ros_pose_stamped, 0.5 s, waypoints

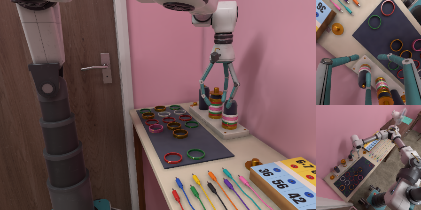R 573 -168 152, 0 0 -100, -24 97 0, 62, tips 0 -37 200, 32 19 199, -32 19 199. Base. Camera 170 -869 416, 23 92 -32, 97 -25 -4
pose: {position: {x: 0.5727, y: -0.1679, z: 0.1517}, orientation: {x: -0.121, y: 0.993, z: 0.000, w: 0.001}}
gripper: {position: 0.0618}
thumb: {thumb_x: 0.0000, thumb_y: -0.0374, thumb_z: 0.1997}
index: {index_x: 0.0321, index_y: 0.0186, index_z: 0.1994}
middle: {middle_x: -0.0323, middle_y: 0.0186, middle_z: 0.1993}
base: {forward: 0.0000, left: 0.0000, turn_left: 0.000}

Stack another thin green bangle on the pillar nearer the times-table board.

pose: {position: {x: 0.4526, y: -0.2428, z: 0.0607}, orientation: {x: -0.110, y: 0.994, z: 0.000, w: -0.003}}
gripper: {position: 0.0617}
thumb: {thumb_x: 0.0000, thumb_y: -0.0373, thumb_z: 0.1997}
index: {index_x: 0.0325, index_y: 0.0187, index_z: 0.1994}
middle: {middle_x: -0.0327, middle_y: 0.0187, middle_z: 0.1993}
base: {forward: 0.0000, left: 0.0001, turn_left: 0.000}
